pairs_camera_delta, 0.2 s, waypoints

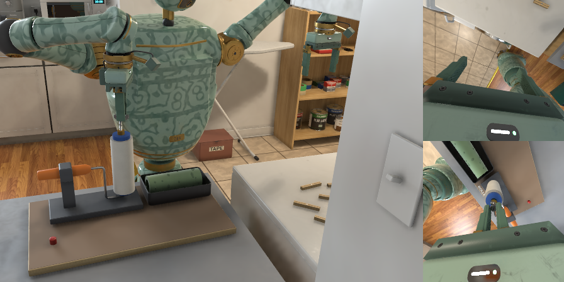R -221 -65 1034, -4 92 40, 3 40 -92, 13. L 352 -232 1376, -4 91 40, -86 18 -48, 110. Base. Camera 635, 4 -91 -40

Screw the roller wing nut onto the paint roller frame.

R: position x=-2 y=-2 z=-1 rotation rx=+0.1 ry=+0.0 rz=+0.1 grip=-13 | L: position x=+0 y=+0 z=+0 | base forward=+0 left=+0 turn_left=+0.0
